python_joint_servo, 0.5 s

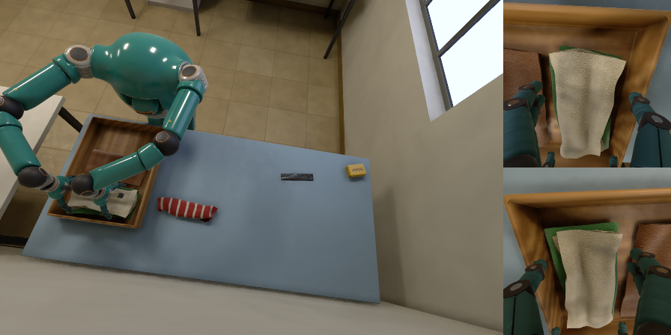R joints 106 56 -78 78 96 -87 -135, 587 -189 85, -2 0 -100, -100 -2 2, 123, tips 0 -70 146, 12 70 147, -12 69 147. L joints 116 26 -82 57 -82 86 55, 589 -21 88, -1 -1 -100, 100 0 -1, 126, tips 0 72 146, 12 -73 147, -12 -72 147. Torso joints 412. Base. Camera 764 495 1117, -38 4 -92, -13 99 10
right.servo_j([1.857, 0.976, -1.359, 1.370, 1.677, -1.520, -2.358])
right.gripper.move(0.123)
right.move_thumb(0.000, -0.070, 0.146)
right.move_index(0.012, 0.070, 0.147)
right.move_middle(-0.012, 0.069, 0.147)
left.servo_j([2.021, 0.447, -1.432, 0.988, -1.423, 1.503, 0.964])
left.gripper.move(0.126)
left.move_thumb(0.000, 0.072, 0.146)
left.move_index(0.012, -0.073, 0.147)
left.move_middle(-0.012, -0.072, 0.147)
torso.move(0.412)
base.move(0.000, 0.000, 0.000)

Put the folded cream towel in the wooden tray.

right.servo_j([1.858, 0.957, -1.360, 1.366, 1.675, -1.522, -2.344])
right.gripper.move(0.126)
right.move_thumb(0.000, -0.073, 0.146)
right.move_index(0.012, 0.072, 0.147)
right.move_middle(-0.012, 0.072, 0.147)
left.servo_j([2.017, 0.451, -1.434, 1.001, -1.425, 1.499, 0.971])
left.move_thumb(0.000, 0.074, 0.146)
left.move_index(0.012, -0.072, 0.147)
left.move_middle(-0.012, -0.073, 0.147)
